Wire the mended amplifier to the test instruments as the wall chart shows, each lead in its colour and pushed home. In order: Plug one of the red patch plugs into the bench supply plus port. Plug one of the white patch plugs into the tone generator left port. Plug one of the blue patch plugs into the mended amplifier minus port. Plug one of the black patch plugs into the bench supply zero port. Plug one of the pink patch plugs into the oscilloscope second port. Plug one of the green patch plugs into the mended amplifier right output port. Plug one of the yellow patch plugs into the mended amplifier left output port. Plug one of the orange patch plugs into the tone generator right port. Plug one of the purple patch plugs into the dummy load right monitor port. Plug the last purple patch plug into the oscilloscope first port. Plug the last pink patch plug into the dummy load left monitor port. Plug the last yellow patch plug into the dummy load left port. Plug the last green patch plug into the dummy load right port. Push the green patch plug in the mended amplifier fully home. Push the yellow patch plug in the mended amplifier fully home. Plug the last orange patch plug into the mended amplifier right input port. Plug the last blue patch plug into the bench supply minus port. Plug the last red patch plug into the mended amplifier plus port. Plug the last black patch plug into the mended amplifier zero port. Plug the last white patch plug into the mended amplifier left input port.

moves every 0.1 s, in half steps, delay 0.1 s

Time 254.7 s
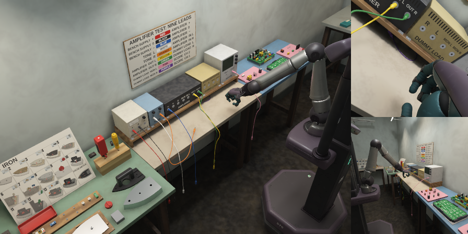C541 R569807633491599511434486574008t521532607i517567610m507543576r490540566l479539560e662704597

Rt540548480i509567488m497584541r494557552l492526542
Rt518553470i509546484m499603508r493600522l482570532
Rt496542472i507520487m501571483r495587491l483577507
Rt490524482i503508492m501526484r498545478l488550486
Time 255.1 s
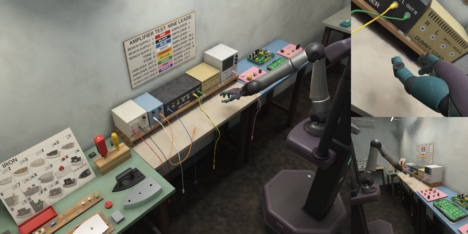C541 R569807633491599511435486574032t567594580i525638603m504644612r483631610l462602601e662704598

Rt492509494i502506494m500508492l499516489
Rt494503500m500506494r500505496l500506493
R500506500m500504495l500505495
R489526506l499504496e477514527
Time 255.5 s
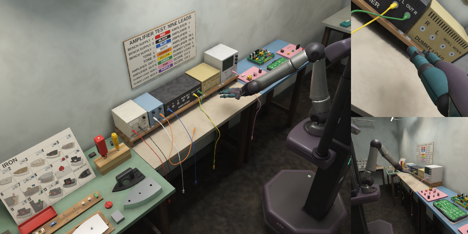C541 R569807633491599511435486574030t558603574i526644597m504653603r482645598l461620588e662704597

R477548509r500501498e457524544
R469566512t501500500m500499500e442534554
R465574513m500499500
R463576513t499500500m500504495r500501498
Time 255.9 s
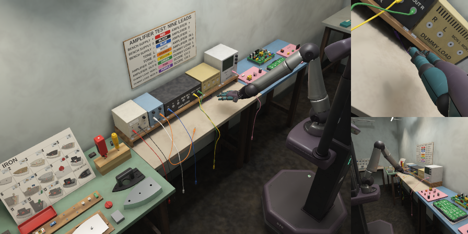C541 R566814635491599511435486574028t557603575i526644597m504649608r483644599l460623585e657706603

R467568512
R479546507
R490524503
Rm500499500
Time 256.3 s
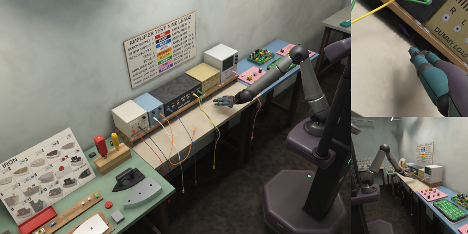C541 R561824636491599510434486574028t555604575i527644597m504651605r483642601l460623585e647713610

hold
Rm500503495
hold
hold
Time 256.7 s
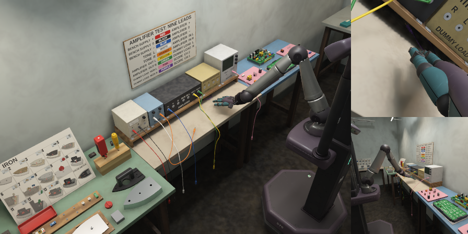C541 R560825637491599511435486574027t555604575i527644597m504649608r483642601l460623585e646713610

hold
hold
hold
Rm500499500
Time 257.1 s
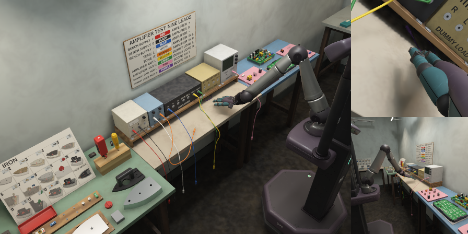C541 R560825637491599511435486574028t555604575i527644597m504650606r483642601l460623585e646713610

Rm500503496
hold
hold
hold
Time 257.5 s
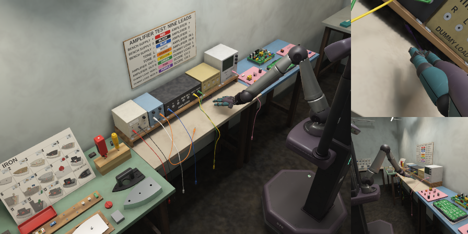C541 R560825637491599511435486574028t555604575i527644597m504650607r483642601l460623585e646713610

hold
hold
hold
hold
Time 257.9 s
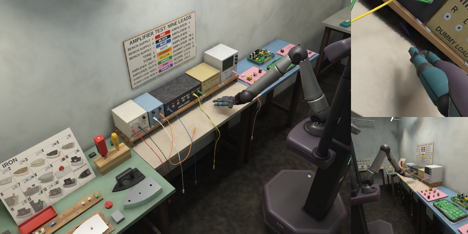C541 R560825637491599511435486574028t555604575i527644597m504650606r483642601l460623585e646713610

hold
hold
hold
hold
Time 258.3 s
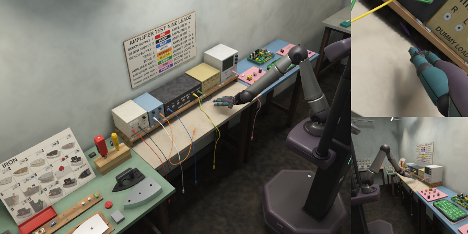C541 R560825637491599511435486574028t555604575i527644597m504650606r483642601l460623585e646713610

hold
hold
hold
hold
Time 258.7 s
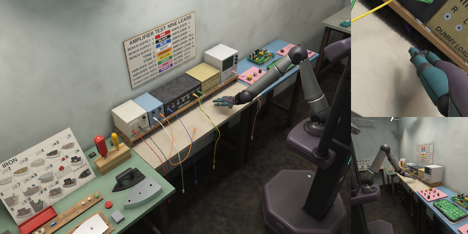C541 R560825637491599511435486574028t555604575i526644597m504650606r483642601l460623585e646713610

hold
hold
hold
hold
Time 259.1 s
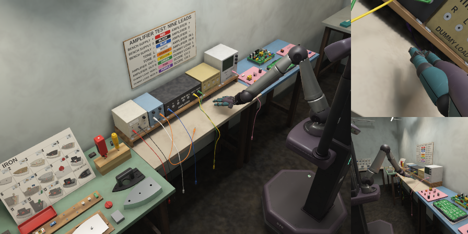C541 R560825637491599511435486574028t555604575i527644597m504650606r483642601l460623585e646713610

hold
hold
hold
R492510513505500505500
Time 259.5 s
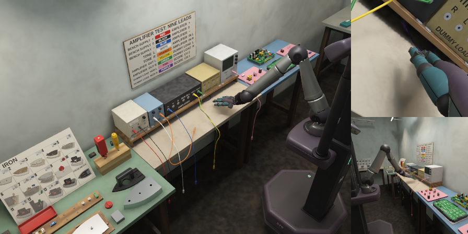C541 R560825637491599511435486574028t555604575i527644597m504650606r483642601l460623585e646713610

R481522527511500511500
R473532538514500514500
R469534540516500514500
R467528541512500513500
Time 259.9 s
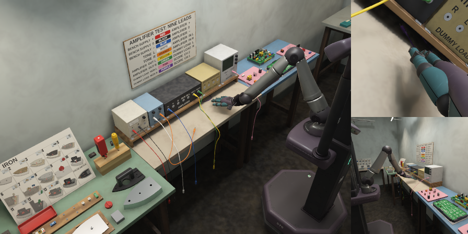C541 R557828641486598516435479573028t555604575i527644597m504650606r483642601l460623585e643716613

R467520543509500509500
R466510545
R466504545
R463500543
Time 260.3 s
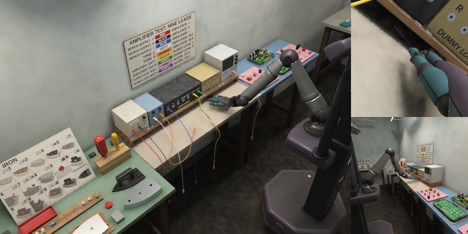C541 R551832649482596520436473572028t555604575i527644597m504650606r483642601l460623585e638723618

R463500543
R463500543
R467500543
R476502531
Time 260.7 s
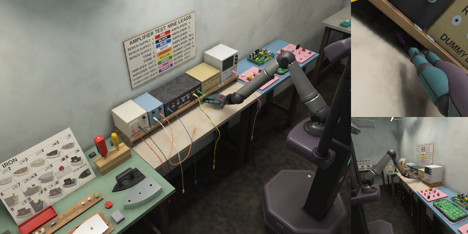C541 R545832654482596520436473572028t555604575i527643597m504650606r483642601l460623585e636726620

R486504520500500500500
R494504513
R499504506498502498500
R507502495i500503497
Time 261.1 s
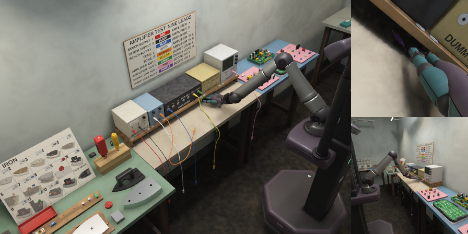C541 R543834657483596520436473572027t555604575i527642599m504650606r483643601l460623585e634728621

R516500486i500502497
R523498477498500498500
R527498474i500499501
R529496472498500498500i500499500
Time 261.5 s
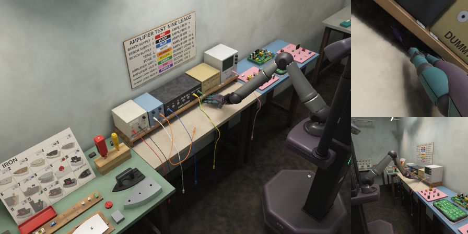C541 R545834655483597519436475573027t555604575i526642599m504650606r483643601l460623585e634728621

R529498472498500498500i500499500
R527496472i500499500
R527496474498500498500i501504495m500499500
R529494474496500497500m500503496
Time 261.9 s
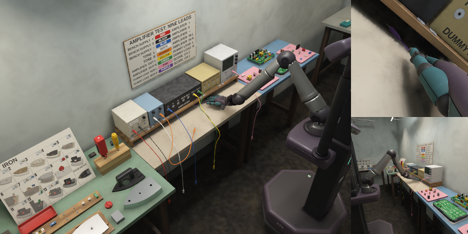C541 R549834651484597519436476573025t555604575i526638603m504650606r483643601l460623585e636725620

R531494476493500495500
R535490475491500493500i500503496m500505493
R537488475489500491500i500499500m500504495
R539484475487500490500i500503496
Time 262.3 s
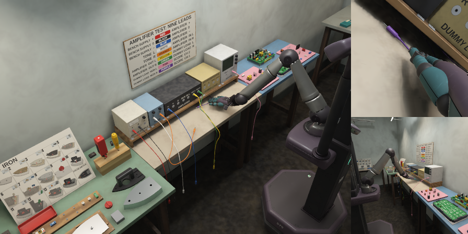C541 R553833647487598515436480574027t555604575i527641601m504650606r483643601l460623585e639722618

R541482474486500488500m500499500
R543480476484500486500m500503496
R545480476484500486500m500504494
R545480476482498486500m500505493
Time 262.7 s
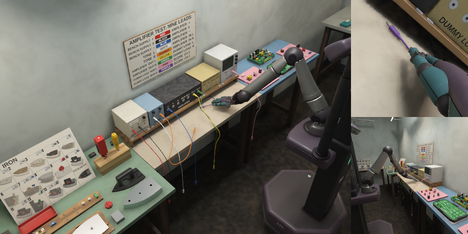C541 R560830643493599508435490575027t555604575i526641600m504650607r483643600l460623585e643718614

R545480476484498486500i500499500m500500499
R548482478484500488500i500502497
R550484481487500490500m500499500
R554488483489500491500m500504494
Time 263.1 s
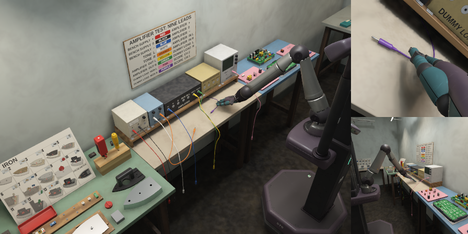C541 R567828639500600500434501575026t555604575i526639602m505649607r483643600l460623585e649714613

R559490486491500493500m500506492
R561492488493500493500
R561492488493500493500m500503495
R561492488493500495500m500499500
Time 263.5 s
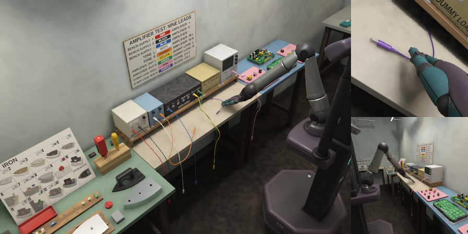C541 R576826637504600495434507575027t555604575i526640601m505652604r483643600l460623585e655710611

R561492488493500495500
R561492488493500495500
R561494488493500495500m498503495
R561494490493500495500m498500498
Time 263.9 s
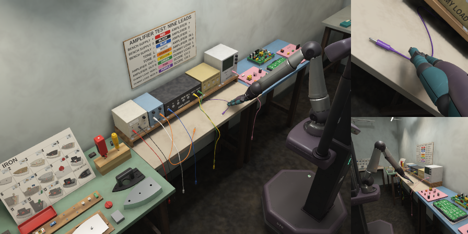C541 R585825635507599492434511575026t555604575i526640601m506650606r483643600l460623585e662707608

R561494490493500495500m498504493
R561494488493500495500m499501496
R559494488493502495500m499501495
R543496490495502495500m500502496
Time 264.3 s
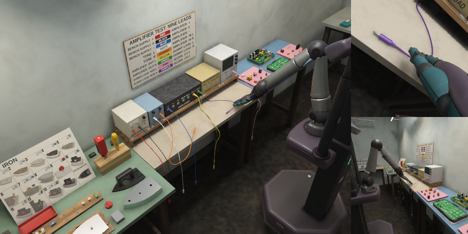C541 R594824634510599488434515574028t555604575i526640601m504652603r483643600l460623585e668705605

R526496495m500501500
Rm501499503
Rm501499502
hold
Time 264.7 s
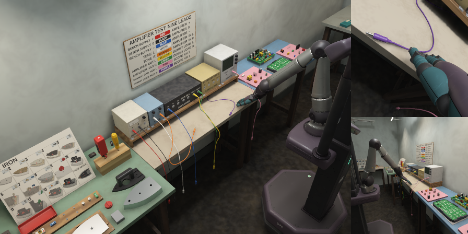C541 R599824633512598487435517574028t555604575i526640601m504653603r483643600l460623585e671704603

hold
hold
hold
R500498500
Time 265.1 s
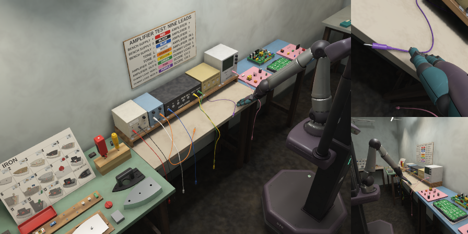C541 R599824633512598487435518574028t555604575i526640601m505653602r483643600l460623585e671704603

hold
hold
hold
hold
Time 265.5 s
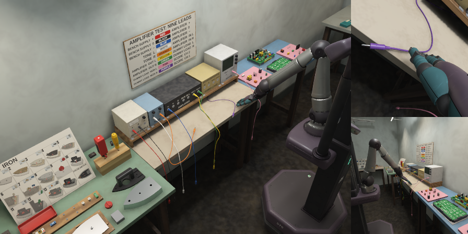C541 R598823633512598487435518574028t555604575i526640601m505653602r483643600l460623585e671704603

hold
R502494500
R502464500
R502436500e540488467
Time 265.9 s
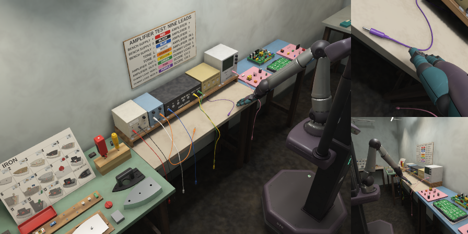C541 R598823633512598487435518574028t555604575i526640601m505653602r483643600l460623585e671704603

R502436500e538488467
Re526494481
hold
hold
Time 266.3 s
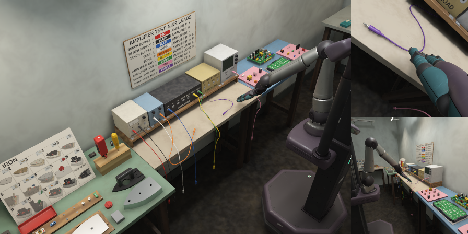C541 R598815633511599487435517574028t555604575i526640601m505653602r483643600l460623585e676702598

hold
hold
Rr500501498
Rt504498501i499501499m500498502
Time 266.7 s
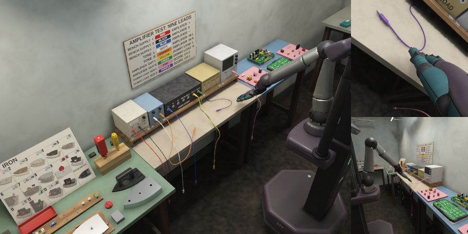C541 R598815633511598487435517574028t555604575i526640601m505653602r483643600l460623585e677702598

Rt520479513i496492508m499478516r500488509l500498502
Rt520450532i492479517m499425520r502446520l503478515
Rt495423544i491473518m501400484r506408496l512436513
Rt451411536i494474514m502424454r507418456l517423481
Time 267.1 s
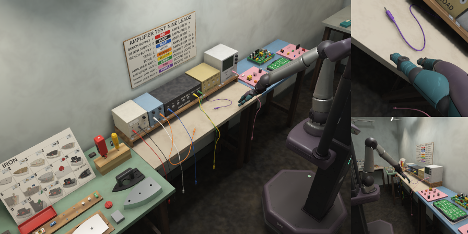C541 R598815633512598487435517574027t577570597i520626614m503597625r484603620l462607597e677702598

Rt443433517i497485507m502469456r503458448l512447459
Rt460466502l509483464
Rt483485497m501499494l504499486
Rt494494498r500500497l502500496
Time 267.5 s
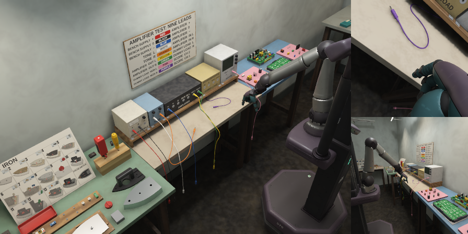C541 R598815633512598487435517574069t518491624i515606624m506543575r490540568l478539561e677702598

R498500498500496502500t497508500i500493502m500500499l501500498
R484500500497486506500t499515501i500488502
R468504500495474511500t499514499i500487501
R454506502492466513500t500510494i500488495
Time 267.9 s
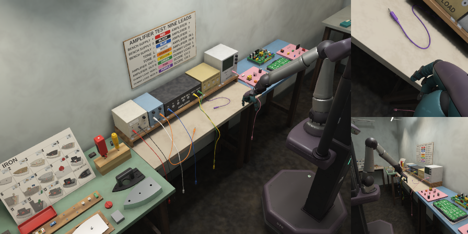C541 R597815633511599487432517572054t515501624i515596626m506543574r490540566l479539560e677702599

R448508501492460515500t500511487i500489489
R446506503492460517500t501510484i501488483
R446506501492458517500t500504491i501492487
R444504501492460517500t500504494i500498493
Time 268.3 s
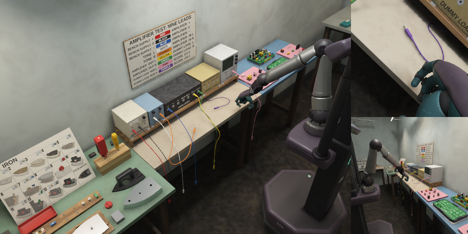C541 R589816633506599484418514555031t516515610i516578611m506543574r490540566l479539559e678706611

R444506501490460517500t500502499i500500501
R444506503490460517500t501510497i501493498m500500498r500501498l500500498
R446506503492460517500t500503499i501496499m500500499r500500499l501500500
R446506503492460517500t500507498i501493497m500500498r500501498l501500498
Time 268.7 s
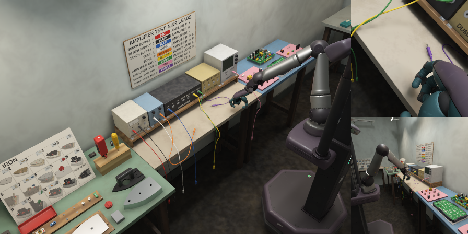C541 R579817633502598480407509535022t516521606i517573607m506543573r490540565l478539558e680716627

R450504502492462517500t499496500i499504501m500500501r500500501l500500501
R464504503494472513500l500500501
Rt500495501m500500502
hold
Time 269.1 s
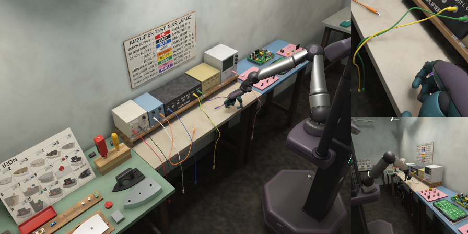C541 R571818633498597476401502516026t516518606i516576608m506543574r490540566l479539559e681732644

hold
hold
hold
hold
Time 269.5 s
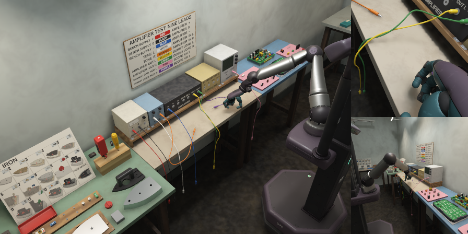C541 R571818633498597476401502515027t516518607i516576608m506543574r490540566l479539559e681733644

hold
R500498498
hold
hold
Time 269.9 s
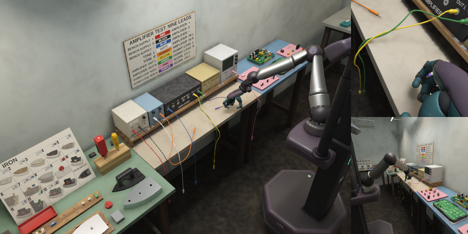C541 R571818633498597476401501515027t516518607i516576608m506543574r490540566l479539559e681733644

hold
R502498498
hold
R496500501504506498500t500498500i500502500e489490493
